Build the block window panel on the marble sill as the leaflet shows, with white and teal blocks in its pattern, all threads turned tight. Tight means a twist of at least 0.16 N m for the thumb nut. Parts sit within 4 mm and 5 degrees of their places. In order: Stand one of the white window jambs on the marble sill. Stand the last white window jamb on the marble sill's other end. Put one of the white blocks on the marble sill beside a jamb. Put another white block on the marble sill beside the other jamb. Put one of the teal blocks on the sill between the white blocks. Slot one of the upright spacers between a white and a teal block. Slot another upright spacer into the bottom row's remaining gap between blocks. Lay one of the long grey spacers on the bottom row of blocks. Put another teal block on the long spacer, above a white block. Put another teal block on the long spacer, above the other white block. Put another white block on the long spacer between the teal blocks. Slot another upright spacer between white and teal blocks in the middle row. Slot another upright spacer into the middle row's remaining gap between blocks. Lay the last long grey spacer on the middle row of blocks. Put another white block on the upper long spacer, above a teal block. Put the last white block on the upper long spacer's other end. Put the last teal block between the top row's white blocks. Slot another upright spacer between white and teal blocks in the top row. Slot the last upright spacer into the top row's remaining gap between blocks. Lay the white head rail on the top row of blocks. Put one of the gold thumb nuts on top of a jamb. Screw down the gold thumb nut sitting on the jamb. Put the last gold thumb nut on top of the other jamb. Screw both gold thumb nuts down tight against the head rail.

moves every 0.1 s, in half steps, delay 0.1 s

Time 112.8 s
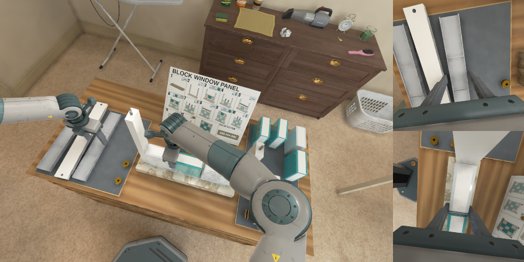C561 R494689318500600500525500597056e547594257 L403708345500600500597500474069e341604299

hold
hold
R501484494
R501466494e496480501
R502438496e499460496
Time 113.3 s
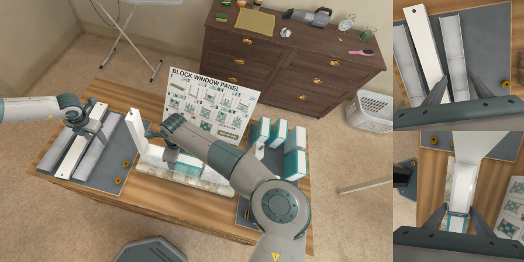C561 R494690318500600500525500597069e547594257 L403708345500600500597500474069e341604299

R501410494
R505406471
R512426430
R523456389
R534476370
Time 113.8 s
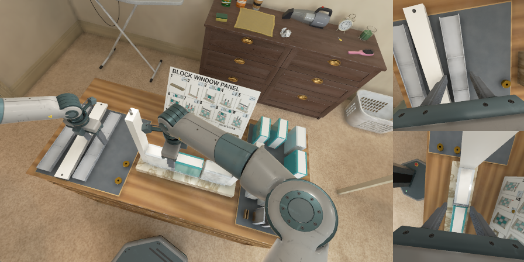C561 R494674314500600500525500597069e551582254 L403708345500600500597500474069e341604299

R549486370
R572492384e590464441
R595496404
R617500426
R629502444
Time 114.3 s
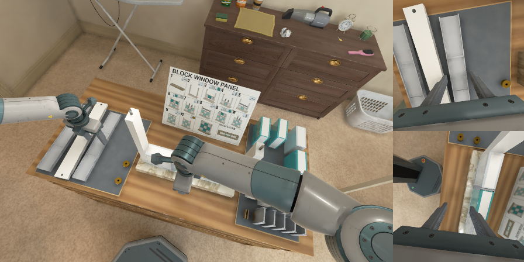C561 R506671289500600501525499597069e571572242 L403708345500600500597500474069e341604299

R635504454
R637506461e589506420
R635506462
R635502462
R634504460
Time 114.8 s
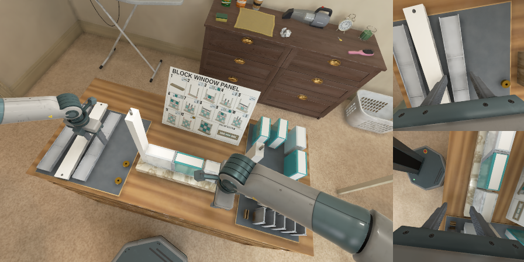C561 R535672279500600500525500597069e592572224 L403708345500600500597500474069e341604299

R637504461
R637508461499502496500e554512422
R636514459497502488500e539504436
R630520458495502477500e521498460
R614530459492502469500e507500486
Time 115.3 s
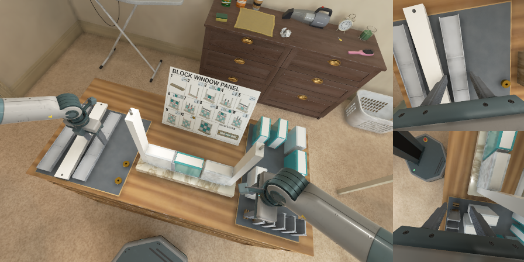C561 R561673272500600500525500597069e606575205 L403708345500600500597500474069e341604299

R592540466491502465500e495502511
R563548473492502469500
R535550484494502480500
R513540491
R504524495
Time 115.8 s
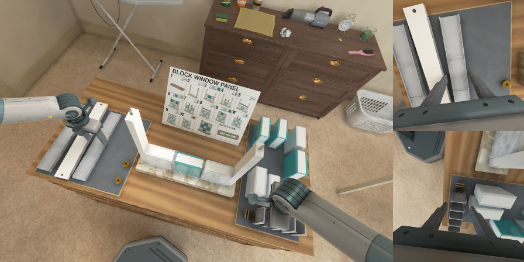C561 R582681265521598494527500596069e607576205 L403708345500600500597500474069e341604299

hold
hold
hold
hold
R499514498
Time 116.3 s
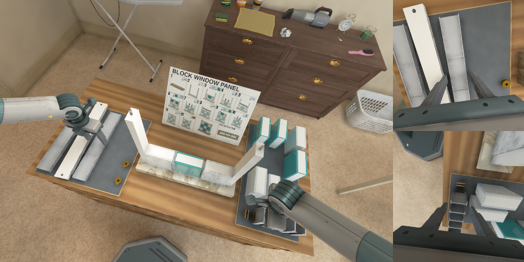C561 R583686264523597493527501596069e607578206 L403708345500600500597500474069e341604299

R499530498
R499548496502498499500
R501556497e507550507
R498552497e509558503
R499544498e510556501
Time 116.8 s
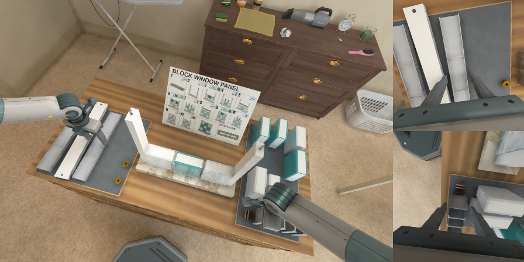C561 R583694265524597494526500596069e607583208 L403708345500600500597500474069e341604299

R499526498e504532502
hold
R501502497
hold
hold
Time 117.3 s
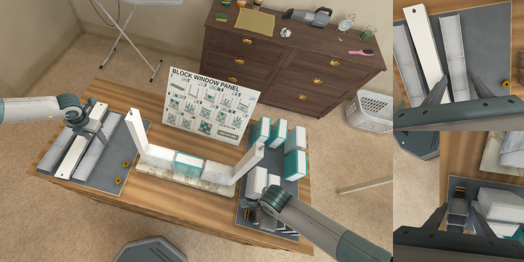C561 R583698264524597494526500596069e608589208 L403708345500600500597500474069e341604299

R501498497501500502460
R501498497501500502460
R501498497500500500460
R501498497500500500490
R501498497500500500490
